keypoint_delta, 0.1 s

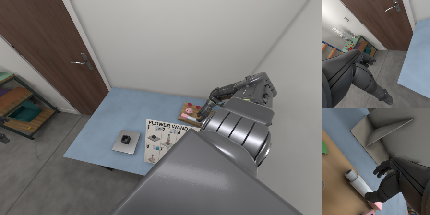R 276 653 430, -35 92 16, -42 -1 -91, 47, tips 13 9 105, 20 69 105, 5 69 105, -9 34 56, -18 33 50. L -507 317 159, 0 100 0, 70 0 -71, 81, tips 13 10 103, 18 -89 104, 3 -90 105, -11 -90 102, -24 -88 86. Base. Head -44 51. Camera 742, 0 78 62, 100 0 0

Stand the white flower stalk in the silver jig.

R494520503500499497504501505t500500500i500500500m500500500r500500500l500499500 L500500500 B500500500
